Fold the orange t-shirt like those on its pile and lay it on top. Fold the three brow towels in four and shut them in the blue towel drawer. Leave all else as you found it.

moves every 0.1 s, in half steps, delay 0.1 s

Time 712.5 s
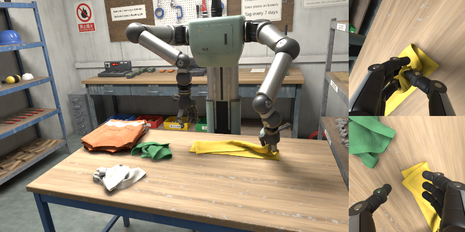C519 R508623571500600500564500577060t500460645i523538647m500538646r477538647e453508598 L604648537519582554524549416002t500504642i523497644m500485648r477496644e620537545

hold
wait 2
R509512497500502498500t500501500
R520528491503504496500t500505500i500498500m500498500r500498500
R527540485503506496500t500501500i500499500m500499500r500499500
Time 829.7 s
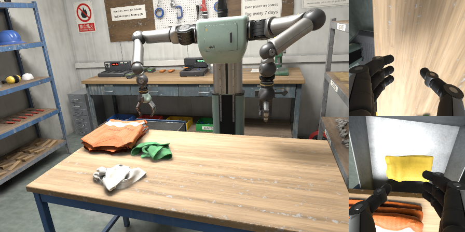C519 R444641679501600500599499487060t500460645i523538647m500538646r477538647e439521736 L605618564500600500474500403050t500535645i523467647m500467647r477467647e666510586

R536438458500466500500 L473502515500486500500
R536448456500466500500 L470502517500488500500
R535460455500466500500 L468502519500488500500
R533474455500464500500m500499500 L466502520500486500500t500499500i500501500r500501500
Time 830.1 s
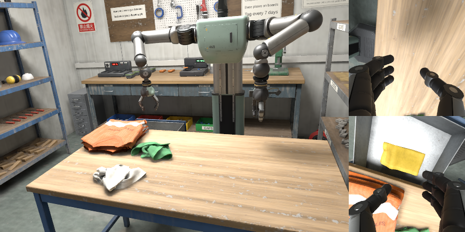C519 R451629669500600500599500513060t500460645i523538647m500538647r477538647e438521734 L599619567500600500484500401050t500535645i523467647m500467647r477467647e661511583

R533486453502464500500 L464502522500488500500
R532490447500464500500t500501500i500499500r500499500 L464502522500488500500
R533490443500464500500t500502500m500499500r500498500 L464502522500486502500
R535490439500464500500t500504499i500498499m500498499 L461502523500486502500e461502491
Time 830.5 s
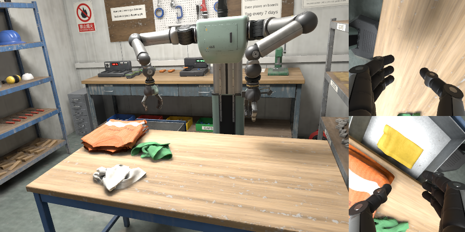C519 R458626658500600500592500540060t500460645i523538647m500538647r477538647e434525723 L591619571500600500494500400050t500535645i523468647m500467647r477468647e655512581

R536490435500464502500t500501500i500498500m500498500 L461502525500488500500
R535490433500464502500t500503500i500498500m500498500r500498500e493510415 L459502523500488500500t500499500m500501500
R535490431500464500500t500501500i500500501m500499500r500500499 L457502523500488500500
R538492428500464500500i500499500r500499500 L457502525500488500500
